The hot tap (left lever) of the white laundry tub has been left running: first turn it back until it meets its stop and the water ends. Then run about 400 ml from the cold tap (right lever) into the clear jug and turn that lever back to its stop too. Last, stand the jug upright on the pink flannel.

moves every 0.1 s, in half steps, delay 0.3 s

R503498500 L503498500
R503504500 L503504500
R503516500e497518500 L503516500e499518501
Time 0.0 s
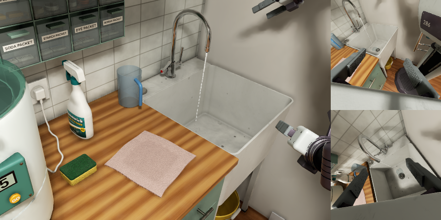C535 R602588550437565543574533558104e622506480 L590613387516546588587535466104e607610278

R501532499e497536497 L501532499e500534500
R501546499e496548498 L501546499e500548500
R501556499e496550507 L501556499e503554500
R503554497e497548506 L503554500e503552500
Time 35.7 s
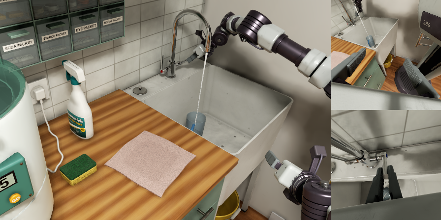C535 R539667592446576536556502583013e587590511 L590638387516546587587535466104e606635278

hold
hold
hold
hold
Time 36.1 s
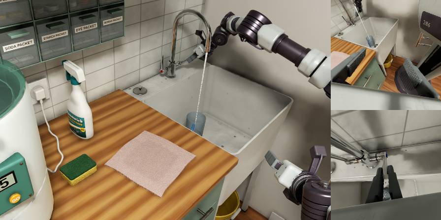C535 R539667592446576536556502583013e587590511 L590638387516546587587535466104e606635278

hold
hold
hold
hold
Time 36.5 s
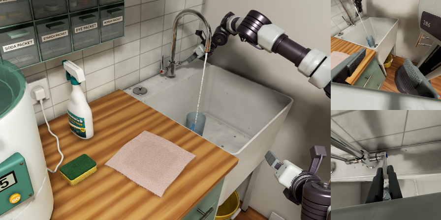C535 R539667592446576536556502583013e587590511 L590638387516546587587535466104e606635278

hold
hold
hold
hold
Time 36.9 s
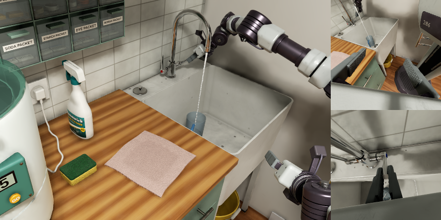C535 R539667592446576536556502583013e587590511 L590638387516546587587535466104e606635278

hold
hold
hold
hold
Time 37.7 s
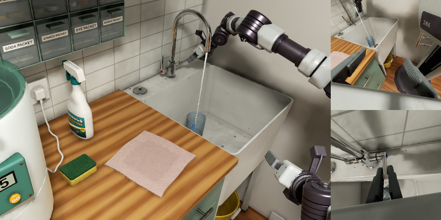C535 R539667592446576536556502583013e587590511 L590638387516546587587535466104e606635278

hold
hold
hold
hold
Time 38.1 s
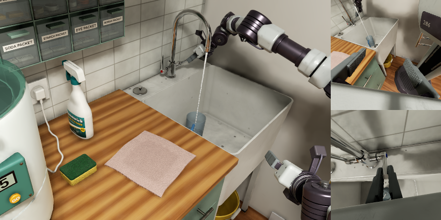C535 R539667592446576536556502583013e587590511 L590638387516546587587535466104e606635278

hold
hold
hold
hold
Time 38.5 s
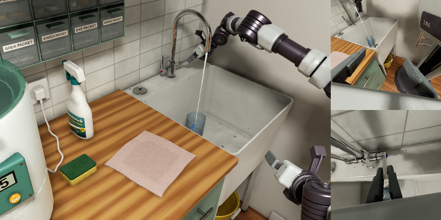C535 R539667592446576536556502583013e587590511 L590638387516546587587535466104e606635278

hold
hold
R504500502499500499500
R501494504499500501500
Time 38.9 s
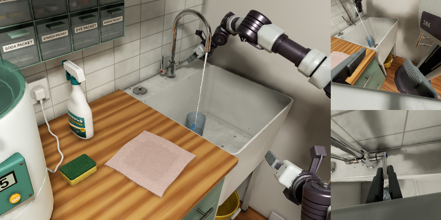C535 R539667592446576536556502583013e587590511 L590638387516546587587535466104e606635278

R493484510500502508500
R485474517501502516500
R475466523505502523500
R475466526506504524500
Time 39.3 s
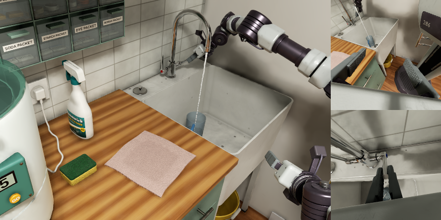C535 R539667592446576535556502583013e588590511 L590638387516546587587535466104e606635278

R480474522506502521500
R485482517505500517500
R493488510e512500510
hold
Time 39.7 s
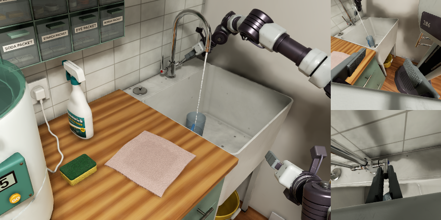C535 R535662596438569538558507581013e589589513 L590638387516546588587535466104e606635278

hold
hold
hold
R498494507500500506500
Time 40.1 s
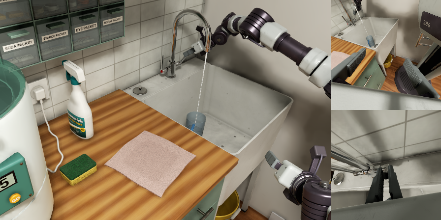C535 R534661597436566540558508581013e590588513 L590638387516546587587535466104e606635278

R497492508501500507500
R494490511501502510500
R493488513502502511500
R491488514502502511500
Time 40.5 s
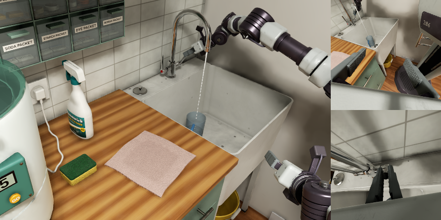C535 R534661597435565540558509581013e590588514 L590638387516546588587535466104e606635278

R490490515502502511500
R490490515502502511500
R491490514502502511500
R490490515504502513500
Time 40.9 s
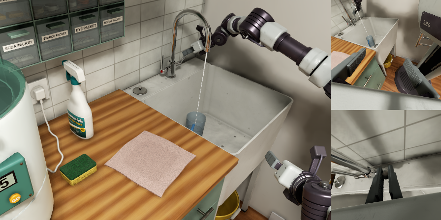C535 R532660598434562542560509580013e590588514 L590638387516546588587535466104e606635278

R490492515502502511500
R491492514504502510500
R491494514504502510500
R490494515504504510500
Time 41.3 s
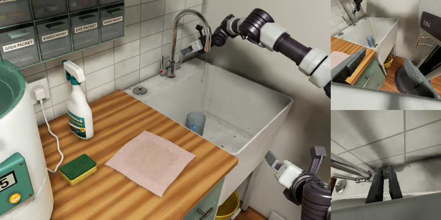C535 R530658600432558545561511579013e590589514 L590638387516546588587535466104e606635278

R490494515504504510500
R490496515503502509500
R490498515503502509500
R490498515
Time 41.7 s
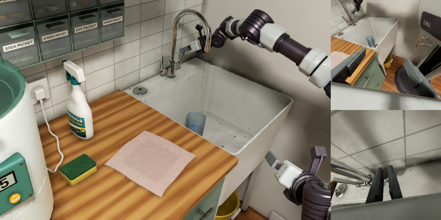C535 R529657602430554547562511578013e590590514 L590638387516546588587535466104e606635278

R492500515501502504500
R491500514501502504500
R491500514
R493502513
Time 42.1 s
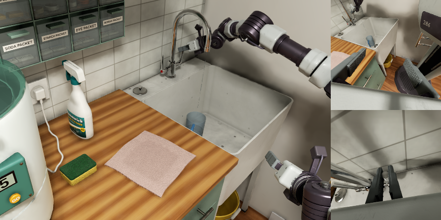C535 R527657603429550550563512577013e590592514 L590638387516546588587535466104e606635278

R491502514
hold
R498504504500500500500
R500502506
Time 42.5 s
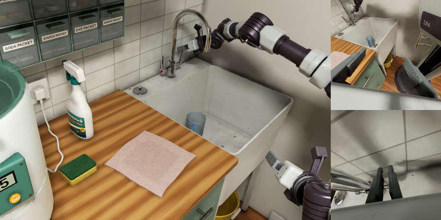C535 R526657604429550550563512577013e591593515 L590638386516546588587536466104e606635278

hold
R500502506
hold
hold
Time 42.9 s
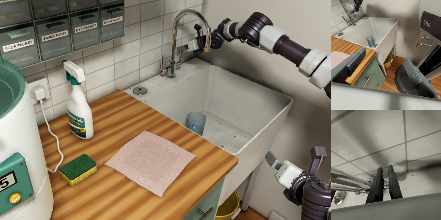C535 R526657604429550550563512577013e590593515 L590638387516546588587535466104e606635278

R503502503
R509504497497498497500
R517506489495496491500
R528510480490492487500
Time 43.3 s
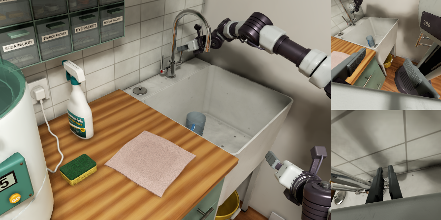C535 R526657604429550550563512577013e590593515 L590638387516546588587535466104e606635278

R536516471489492483500
R541518470489492480500
R532518476491494484500
R525514482492496488500
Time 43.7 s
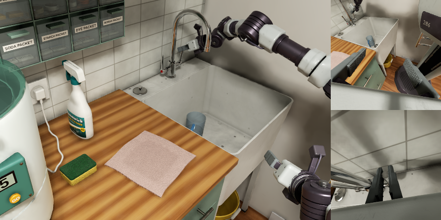C535 R527657603430553547561511579013e591591515 L590638387516546587587535466104e606635278

R517510489493498493506
R513508493495500494504
hold
R509504497
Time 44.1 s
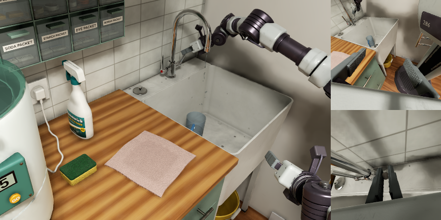C535 R531659599433561542558509581013e590589514 L590638387516546587587535466104e607635278

hold
hold
hold
hold
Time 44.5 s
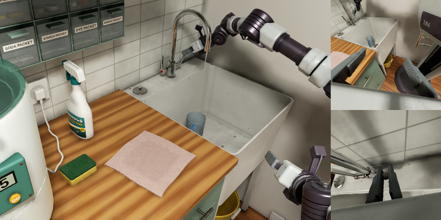C535 R532660598434563541558508581013e590589514 L590638387516546587587535466104e606635278

hold
R507502499497500500500
R506502500499500501500
R503500503498502504500
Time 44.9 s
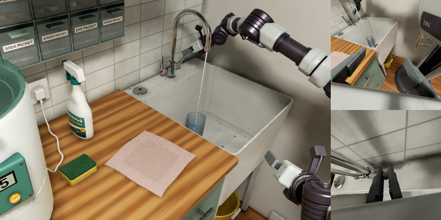C535 R532660598434563541558508581013e590589514 L590638387516546587587535466104e606635278

R498496507501502507500
R495494510503502509500
R493492513504502510500
R488490517502504511500
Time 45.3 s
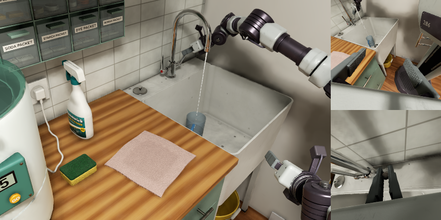C535 R532660598434563541559509581013e590589514 L590638387516546588587535466104e606635278

R488490517502504511500
R490492515502502511500
R490492515505502511500
R490494515504502510500
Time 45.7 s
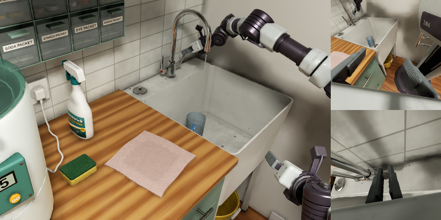C535 R531659599433560543560510579013e590590514 L590638387516546588587535466104e606635278

R490494515504504510500
R490494515504504510500
R490494515504504510500
R490496515503502509500
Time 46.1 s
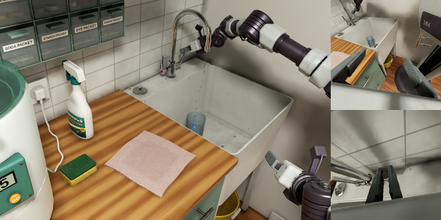C535 R529658601431556546561511578013e590591514 L590638387516546588587535466104e606635278

R490496515503502509500
R492498515
R492498515503502506500
R492498515
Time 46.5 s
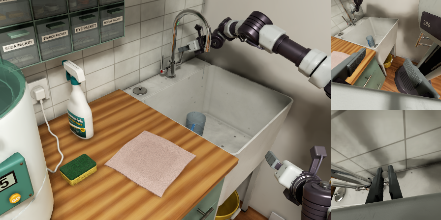C535 R527657603430551549563512577013e590592514 L590638387516546588587535466104e606635278

R491500517
R488500517
R500504503500500500500
R501502504
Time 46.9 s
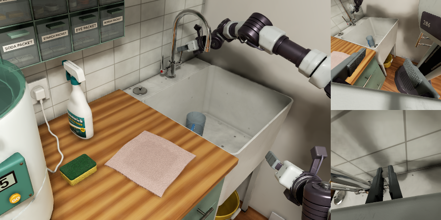C535 R526657604429549550563512577013e590593515 L590638387516546588587536466104e606635278

hold
hold
hold
R501502504
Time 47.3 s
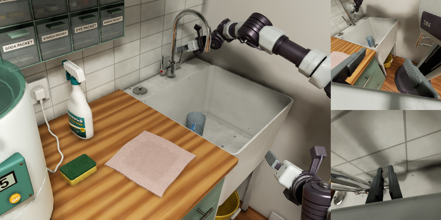C535 R526657604429549550563512577013e590593514 L590638387516546588587535466104e606635278

R501500501
hold
hold
hold
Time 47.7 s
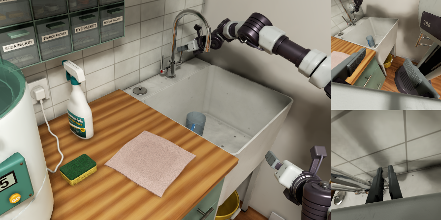C535 R526657604429549550563512577013e590593514 L590638387516546588587535466104e606635278

R501498499
hold
hold
hold
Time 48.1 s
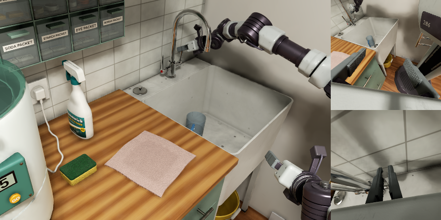C535 R526657604429549550563512577013e590593514 L590638387516546587587535466104e606635278

hold
R501498499500500500540
R501498499500500500540
R501498499500500500540
